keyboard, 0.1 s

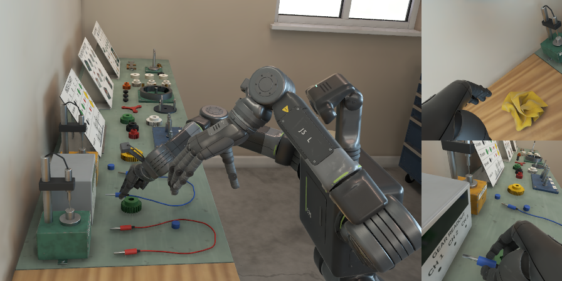R -214 738 1313, -50 86 -5, -10 0 99, 3, tips 15 33 124, 16 58 125, 6 44 64, -10 41 57, -21 41 51. L 22 433 829, 0 100 0, 99 0 15, 96, tips 15 12 123, 21 -106 124, 4 -106 125, -13 -107 122, -28 -104 102. Base. Camera 1663, 3 38 92, 100 -8 0

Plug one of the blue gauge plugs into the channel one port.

R> a3 f8 s6 x3 thumb 1 1 0 middle 0 1 -1 ring -1 1 -1 little 0 1 -1
